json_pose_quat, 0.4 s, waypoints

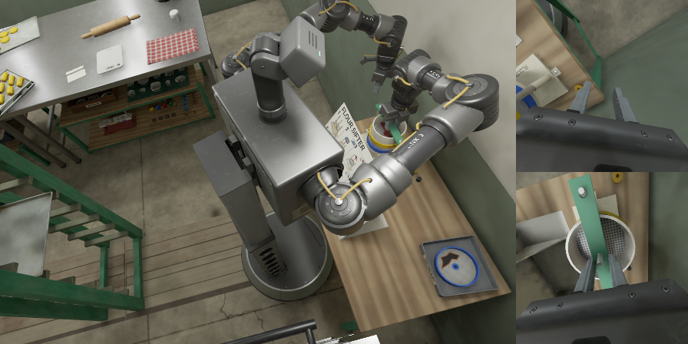R 521 -4 200, 0 0 -100, 97 -26 0, 25. L 651 217 133, 0 0 -100, 86 50 0, 40. Base. Camera -109 -432 1154, 10 48 -87, 87 -46 -15
{"right": {"position": [0.521, -0.004, 0.200], "rotation": [0.001, 0.793, 0.609, 0.000], "gripper": 0.025}, "left": {"position": [0.651, 0.217, 0.133], "rotation": [0.001, 0.498, 0.867, -0.001], "gripper": 0.040}, "base": [0.000, 0.000, 0.000]}

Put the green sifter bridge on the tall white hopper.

{"right": {"position": [0.522, -0.005, 0.197], "rotation": [0.001, 0.793, 0.609, 0.001], "gripper": 0.000}}
